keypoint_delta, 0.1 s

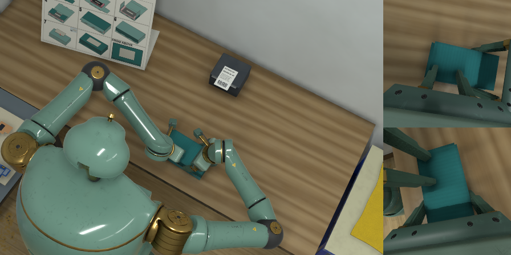R 113 1729 717, -40 88 26, 55 0 83, 93. L 40 1701 735, 24 90 36, 83 0 -55, 44. Base. Camera 1748, 5 90 43, 100 -6 0

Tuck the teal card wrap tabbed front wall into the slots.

R499499500504500505497500495 L500506501503501497495500502 B500500500
